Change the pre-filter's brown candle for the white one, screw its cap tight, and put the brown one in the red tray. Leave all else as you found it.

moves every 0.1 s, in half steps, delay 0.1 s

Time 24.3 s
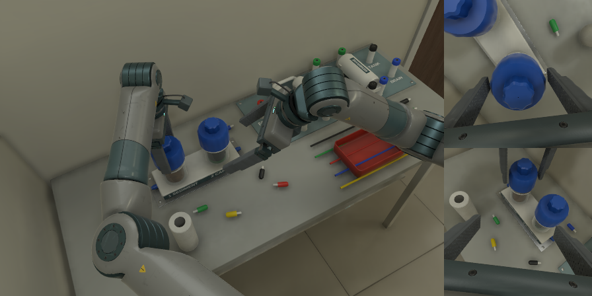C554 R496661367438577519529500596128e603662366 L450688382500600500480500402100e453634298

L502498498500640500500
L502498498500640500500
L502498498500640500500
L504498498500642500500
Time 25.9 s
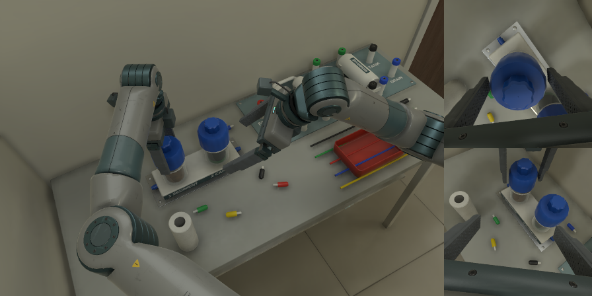C554 R496661367438577519529500596128e603662366 L450688381500600500508500600100e451628296

L502498498500502500460
L502498498500500500460
L502498498500498500460
L504498498500498500490
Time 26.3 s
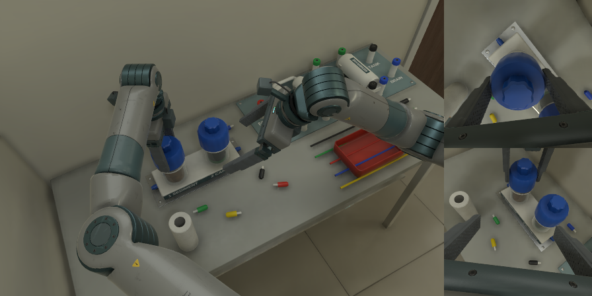C554 R496661367438577519529500596128e603662366 L450688382500600500509500600084e451628296

L504498498500474500490
L504496498500430500490
L504496498500390500500
L504496498500370500500
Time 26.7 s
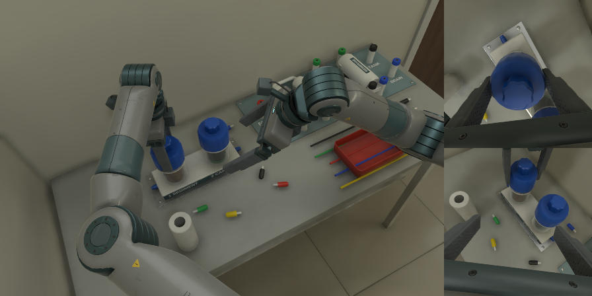C554 R496661367438577519529500596128e603662366 L450688382500600500477500597084e451628296

L504496498500362500500
L504494498500360500500
L504494498500360500500
L504494496500360500500
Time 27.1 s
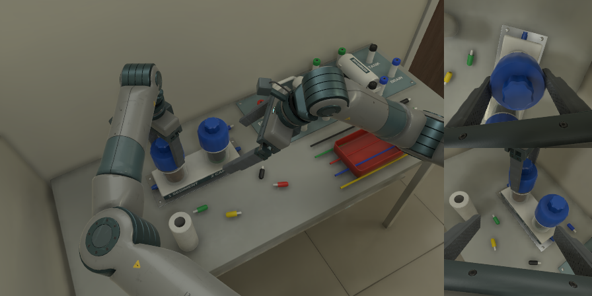C554 R496661367439577519529500596128e603662366 L450688382500600500413500549084e452630296

L504494496500360500500
L504494496500358500500
L504494496500358500500e511518511
L504492496500360500500
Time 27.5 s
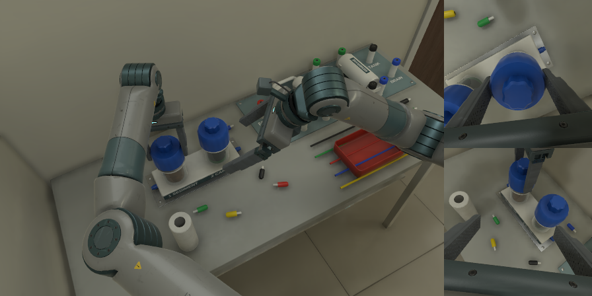C554 R496661367439577519529500596128e603662366 L450688382500600500405500468084e452632297

L506492496500360500500
L506492496500360500500
L506492496500358500500
L506492498500360500500
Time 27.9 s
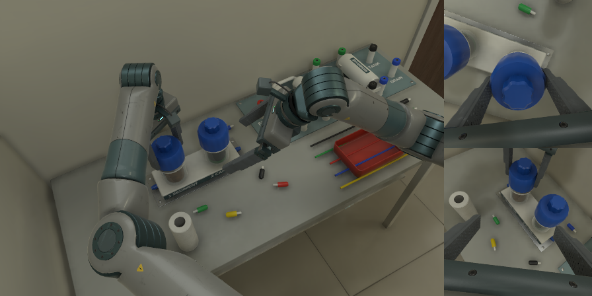C554 R496661367439577519529500596128e603662366 L450688382500600500459500409084e453634297

L506490498500360500500
L506490498500360500500
L506490498500358500500
L506490498500358500500
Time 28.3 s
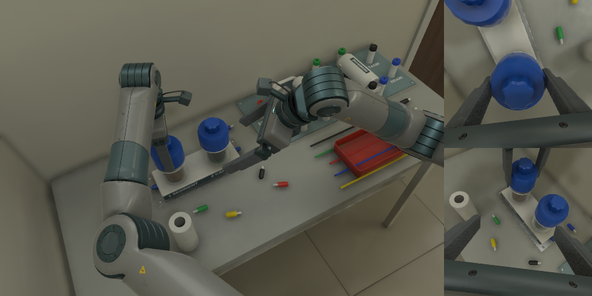C554 R496661367439577519529500596128e603662366 L450688381500600500540500409084e454637298

L506490498500360500500
L506490498500360500500
L506490498500384500500
L506490500500428500500
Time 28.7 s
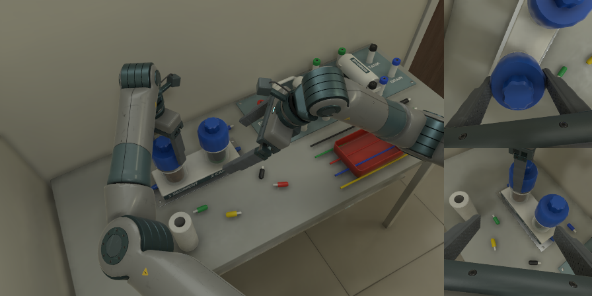C554 R496661367438577519529500596128e604662366 L450687381500600500594500466084e455639298

hold
hold
L502498498
hold
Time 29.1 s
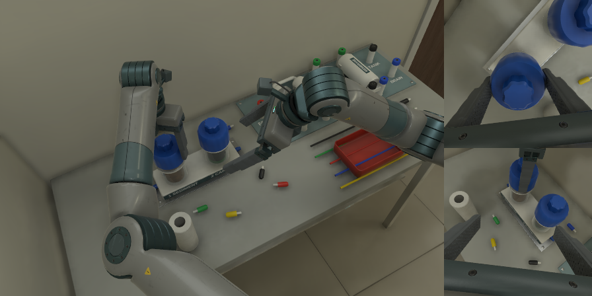C554 R496661367439577519529500596128e603662366 L450687382500600500598500479084e456639299

L502492498
L502470498
R500498500502500500464 L500442498
R482504505 L492408492
R457514512 L479390483e496448508
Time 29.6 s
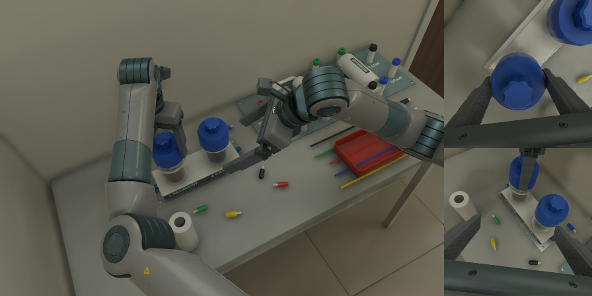C554 R496661367439577519529500596099e603661366 L450681382500600500598500479084e455635299

R429524522500500502500 L448406465e481446487
R406530529 L419436446e466450466
R392536535502500504500 L395466433e457458448
R386538534 L385484428e461474448
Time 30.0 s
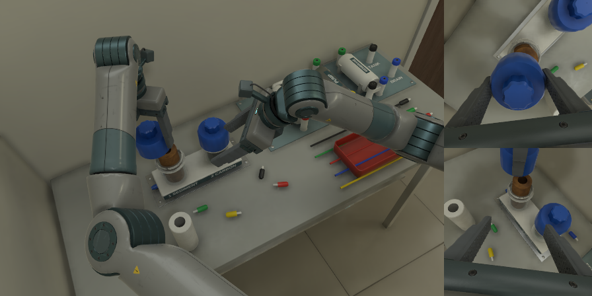C554 R483666371438576518529500596092e595659362 L440667375500600500598500479084e450627294

R388538534e439456479 L387494428e468484450
R396534533502502504500e443438487 L395496433
R416526530e454438492 L413496444
R441518523e463456488 L436496457
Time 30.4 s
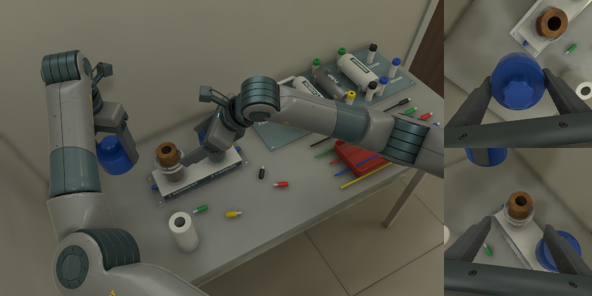C554 R464673377438576519529500596092e585651359 L420667364501600500598499479084e444624285

R467508512502500504500 L463496474
hold
R498496500 L498496496500500502500
hold
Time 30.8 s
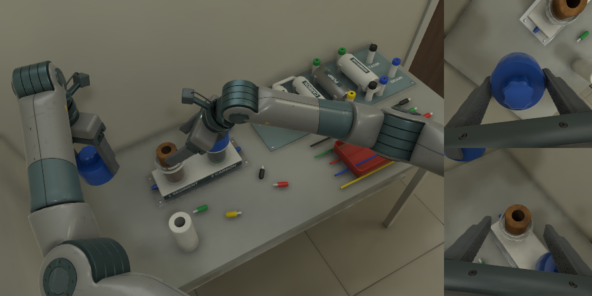C554 R457675379437575520529500596092e582648358 L413666360500600500598500479084e443624283

hold
hold
hold
R488514503
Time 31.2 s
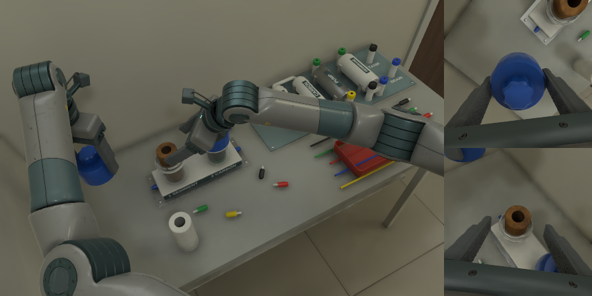C554 R457675379436575520529500596092e582648358 L413666360500600500598500479084e443624283

R474530507
R461544510e461486472
R459548512500500500500e461478472
R463540510e461476472
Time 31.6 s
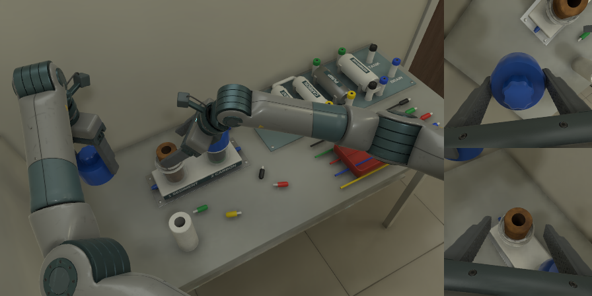C554 R452680380437575520529500596092e577647355 L413666360500600500598500479084e443624283

R474532509
R484518503
hold
hold
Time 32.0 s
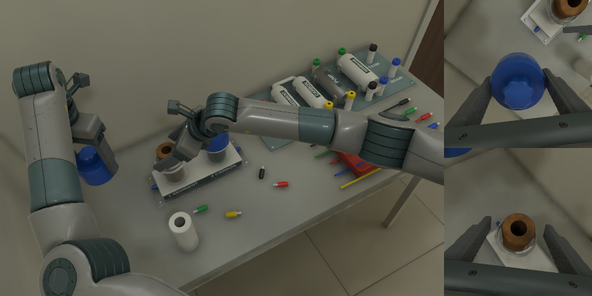C554 R447686382436575520529500596092e574645352 L413666360500600500598500479084e443624283

R504498500500500500460
R504498498500500500460
R504496498500500500460
R504496498500500500460
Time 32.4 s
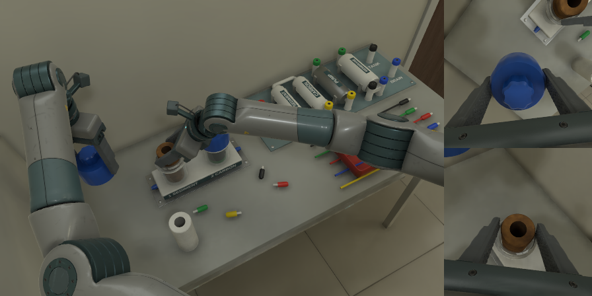C554 R447686382437575520529500596053e574645351 L414666360500600500598500479084e443624283

R504496498500500502490
R504496498500500502490
R504492498500500500490
R504472498500500500500
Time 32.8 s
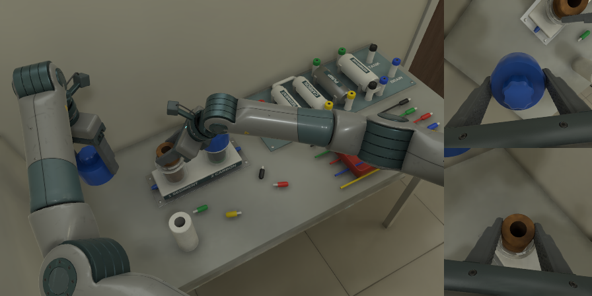C554 R447686382436575519529500596053e574645352 L413666360500600500598500479084e443624283

R502446498
R504412498
R504388498
R506372496
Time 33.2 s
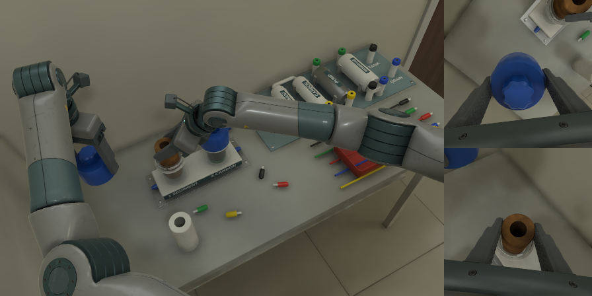C554 R447677382436575520529500596053e573638353 L413666360500600500598500479084e443624283

R512374495
R545404486500502500500
R581442480
R611482474500504500500e585550560 L504496498
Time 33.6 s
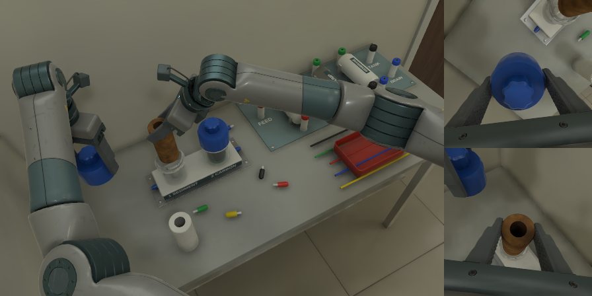C554 R451658381437575520530500595053e577631359 L413667360500600500598500479084e443624283

R626508472500504500500
R630522468498504500500
R630526468498506500500
R630528466
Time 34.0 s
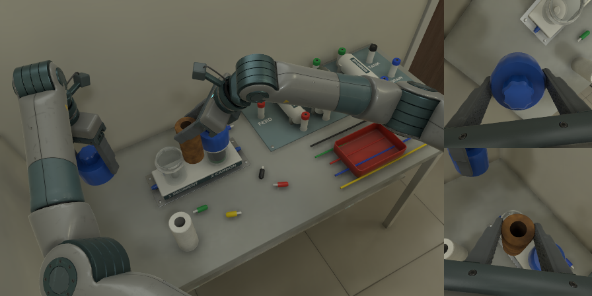C554 R471659376437574522533500595053e595642369 L414666360500600500598500479084e443624283

R628532466500504498500
R624544468500504498500
R612558472500504498500
R583580478
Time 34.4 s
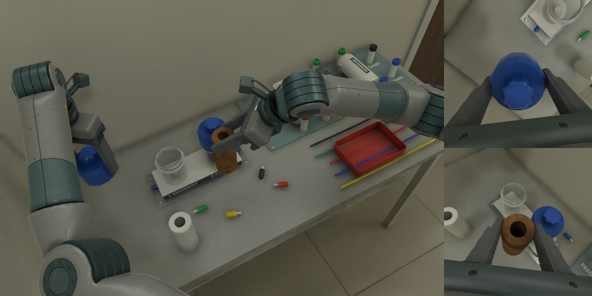C554 R492664371437574524535499594053e611652374 L413666360500600500598500479084e443624283

R553596485498502498500
R526592491
R512572495
R506542498
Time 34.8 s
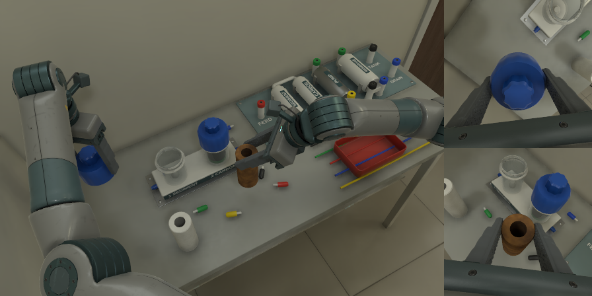C554 R500679369438575524536500593053e619662372 L413666360500600500598500479084e443624283

hold
hold
hold
hold
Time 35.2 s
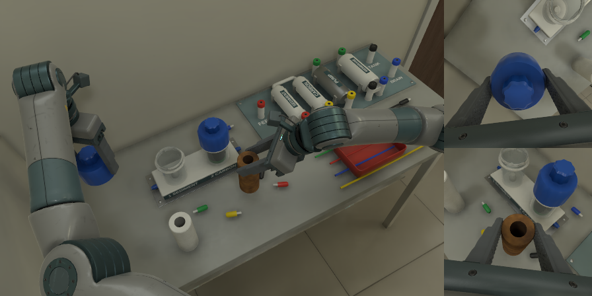C554 R501683369438575524537500593053e619664371 L413666360500600500598500479084e443624283

R502518498
R504538498
R504548498
R504542498
R502532498
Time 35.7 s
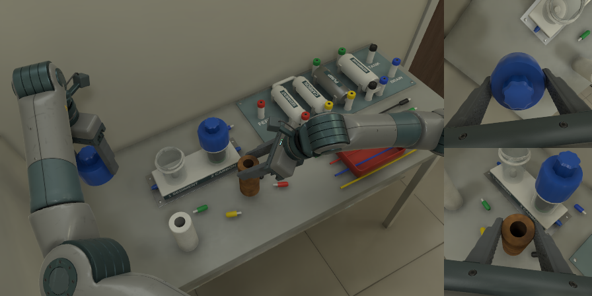C554 R501689369438575524536500593053e621668370 L413666360500600500598500479084e443624283

R502526498
R502514500
R504506500
hold
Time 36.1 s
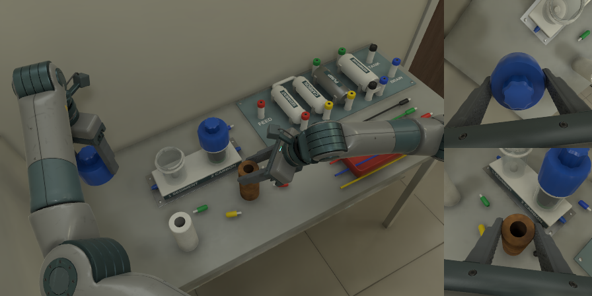C554 R500694369438575524536500593053e622669369 L413666360500600500598500479084e443624283

R504500498
hold
hold
R502500498500500500540
R502500498500500500540
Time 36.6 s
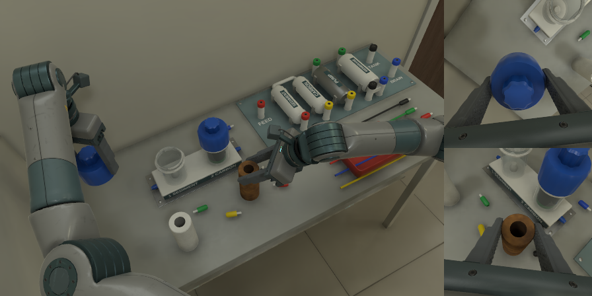C554 R501694369438575524536500593055e622670369 L413666360500600500598500479084e443624283

R502500500500500500526
hold
R504482498
R506456496
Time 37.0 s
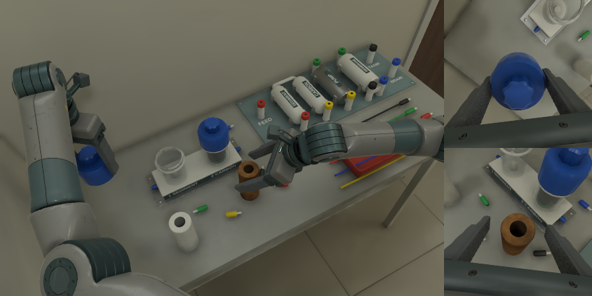C554 R501694369438575524536500593096e622669369 L413666360500600500598500479084e443624283

R499430486500498500500
R484414469500494502500
R459426442500488502500
R434456417500484502500
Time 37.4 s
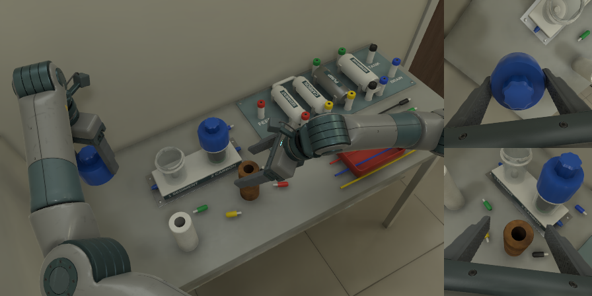C554 R499683366437575523535500594096e616663371 L414666360500600500598500479084e443624283

R417486400500480502500
R409502393502478502500
R409508393502476502500
R411508393502478504500
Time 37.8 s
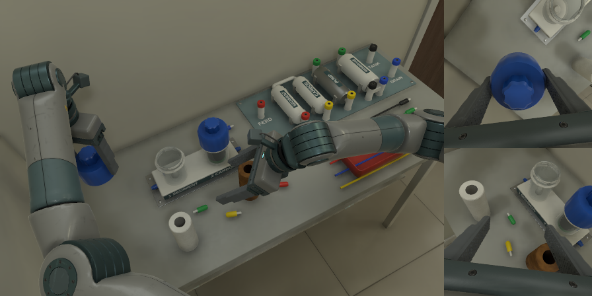C554 R485681350435574516523500597096e602662365 L413667360500600500598500479084e443624283

R421506404500480504500
R438504423500484504500
R459502448500490502500
hold
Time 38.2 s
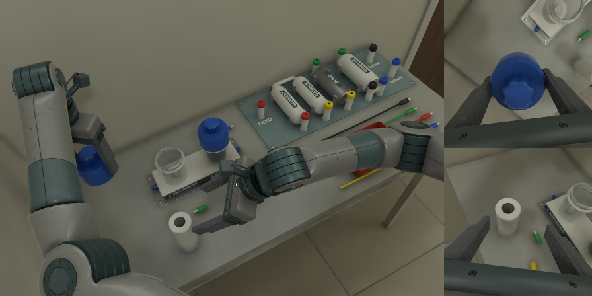C554 R471682335432573509513500599096e591662358 L413666360500600500598500479084e443624283

hold
hold
hold
R486514499500498500500
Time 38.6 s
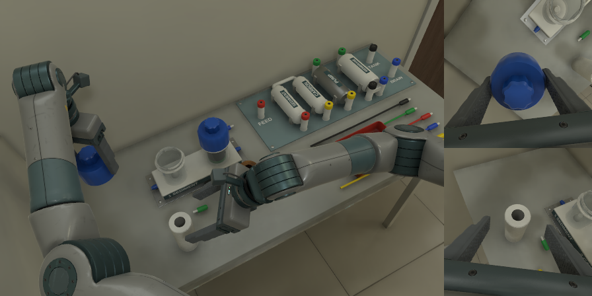C554 R470682333432573508511500599096e590662357 L414666360500600500598500479084e443624283

R468530500
R454544502
R450546503
R458540504
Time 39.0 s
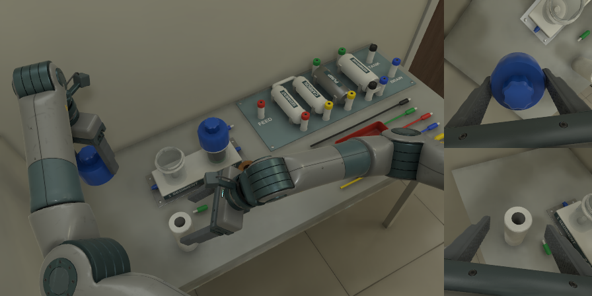C554 R464688333432573507510500599096e586663354 L413666360500600500598500479084e443624283

R468532502500500502500
R482518501
R494508500
hold
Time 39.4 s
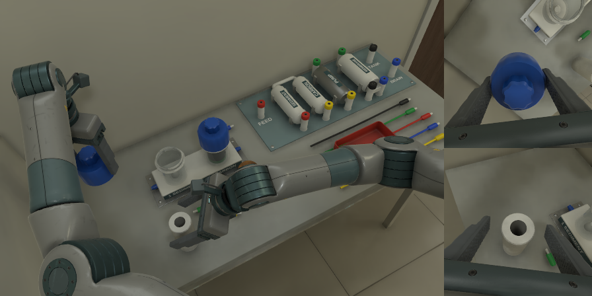C554 R458693334432573507510500599096e584664351 L413666360500600500598500479084e443624283

R502498498500500500460
R502498498500500500460
R502498498500500500460
R504496500500500500460
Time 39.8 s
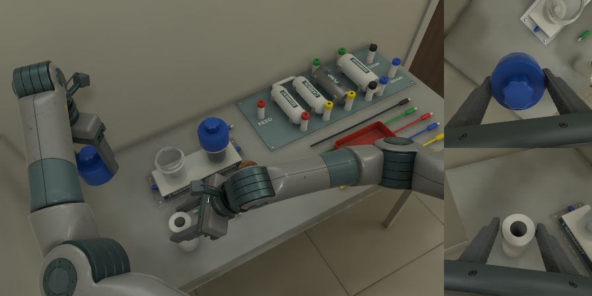C554 R458694333432573507510500599056e584664351 L413666360500600500598500479084e443624283

R504496500500500500460
R504496500500500500490
R502492498500500500490
R502472498500500500490
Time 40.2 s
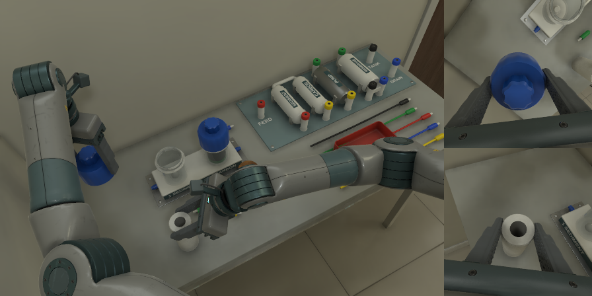C554 R458693334432573507510500599053e584664351 L413666360500600500598500479084e443624283

R502442498
R502408498
R504382500
R502366506
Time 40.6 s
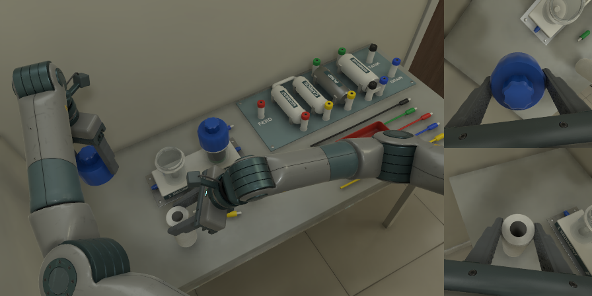C554 R458681334432573507510500599053e581657353 L413666360500600500598500479084e443624283

R499364518500502500500
R494374542500506502500
R487390569500510502500
R481422599500514502500
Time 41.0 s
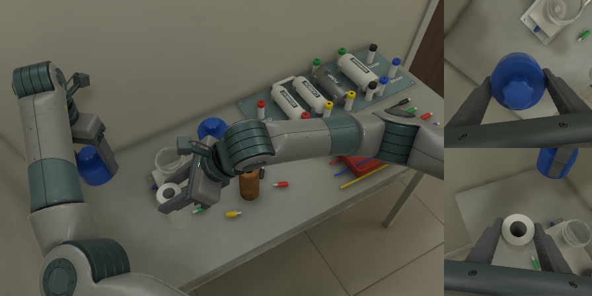C554 R457660340432573508513501599053e578643356 L413666360500600500598500479084e443624283

R476450621502516500500
R473476633502518500500
R473492637502518502500
R473506633502516502500
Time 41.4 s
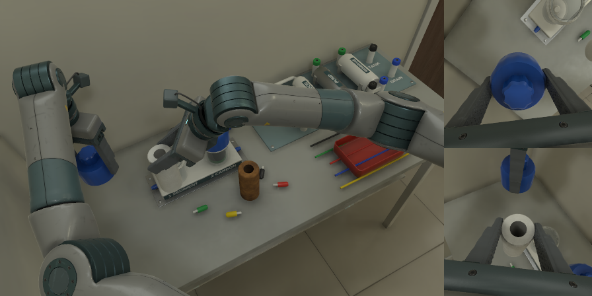C554 R452654361434574515522501597053e576634357 L413666360500600500598500479084e443624283

R476512625502514502500
R481520599502510502500
R489524570
R496520540502504500500
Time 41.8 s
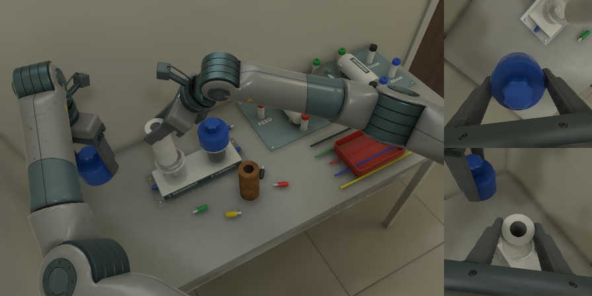C554 R447657380434573519528500596053e574631356 L413666360500600500598500479084e443624283

hold
hold
hold
hold
hold
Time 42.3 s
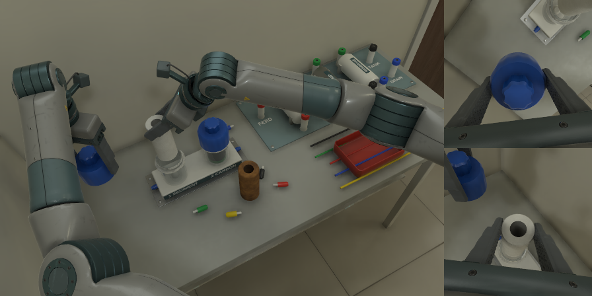C554 R447659382435573520529500596053e573630355 L413666360500600500598500479084e443624283

R502512498
R502530498
R502546498e497532488
R502554498e495538486
R502568498
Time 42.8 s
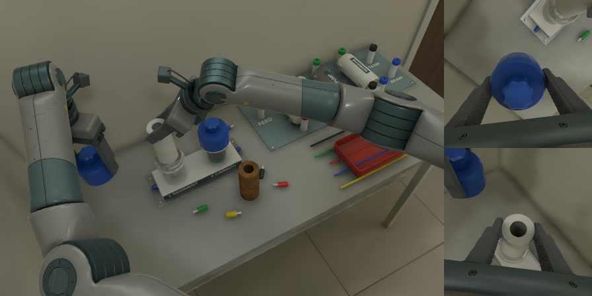C554 R447664382435573520529500596053e573635354 L413666360500600500598500479084e443624283

R504578498
R504576496
R504564498
R504550498
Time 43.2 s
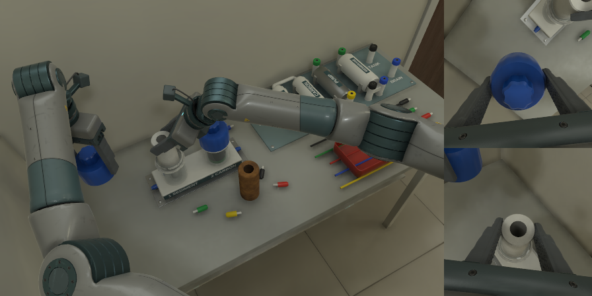C554 R447677382435573520529500596053e574642353 L413666360500600500598500479084e443624283

R504540498
R504532496
R504526498
R504518498
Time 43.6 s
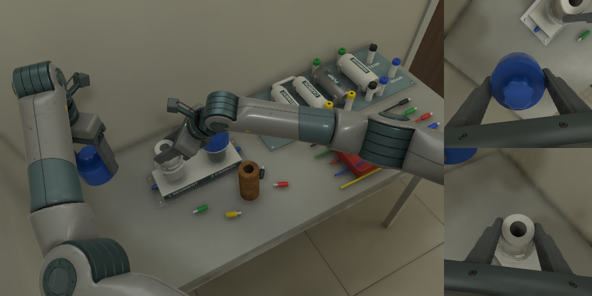C554 R447685382435573520529500596053e574646352 L413666360500600500598500479084e443624283

R504508498
hold
hold
R504502498500500500539
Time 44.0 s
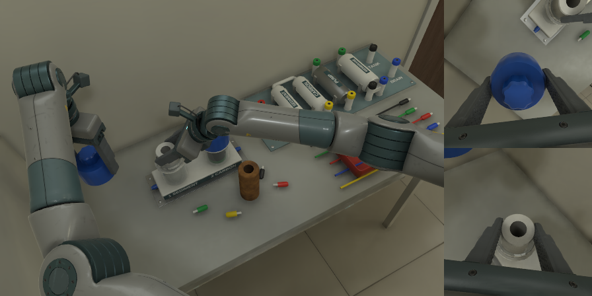C554 R447686382434573520529500596053e574646352 L414666360500600500598500479084e443624283

hold
hold
hold
R506492496
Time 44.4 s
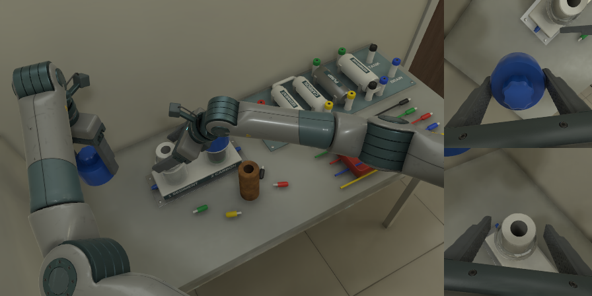C554 R447687382434573520529500596092e575647352 L413667360500600500598500479084e443624283

R518476493
R535456490 L508496500
R555428485 L525496511
R571410484 L551496527
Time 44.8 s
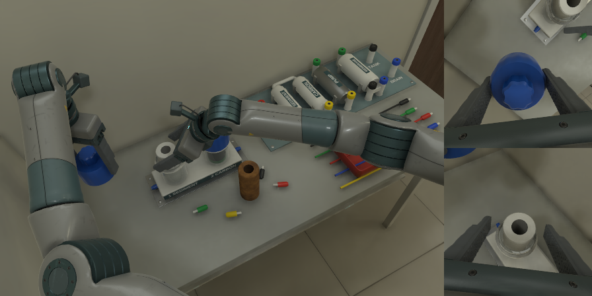C554 R450683381435573520529500596092e579647356 L414666360500600500598500479084e443624283

R584408492498502500500 L580496544
R594420503498506498500 L601496557
R608448497498506498500e572512546 L615496564
R621476484498506498500e584530542 L619498566
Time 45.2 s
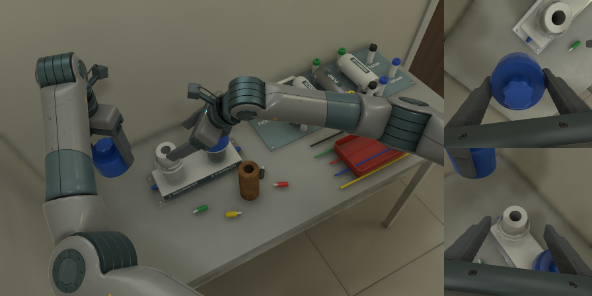C554 R464668380435573521531500595092e591646365 L427666368500600500598500479084e447626290

R632504471498506498500 L615506564
R632520463 L605518559
R626538456498504498500 L580540544
R620552454 L553560527
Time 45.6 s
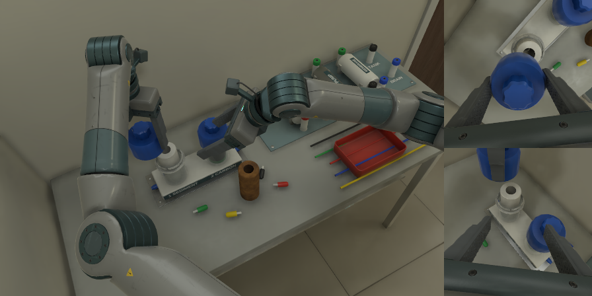C554 R485669376436573523534500594092e608654371 L445668379500600500598500479084e453628299

R613560452498502496500 L525574511
R604560453498502496500 L512576503
R586550462 L504566498
R566538471 L502550498
